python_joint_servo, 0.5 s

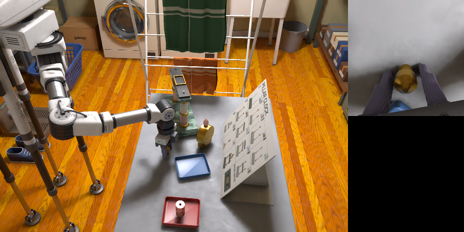R joints 58 85 -100 101 -97 81 -130, 742 -66 17, 0 0 -100, 11 99 0, 38. Torso joints 656. Camera 1057 -924 1005, -23 72 -66, 96 29 -2
arm.servo_j([1.014, 1.480, -1.738, 1.754, -1.693, 1.418, -2.277])
arm.gripper.move(0.038)
torso.move(0.656)

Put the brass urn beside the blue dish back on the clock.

arm.servo_j([1.016, 1.490, -1.729, 1.760, -1.682, 1.426, -2.275])
arm.gripper.move(0.000)
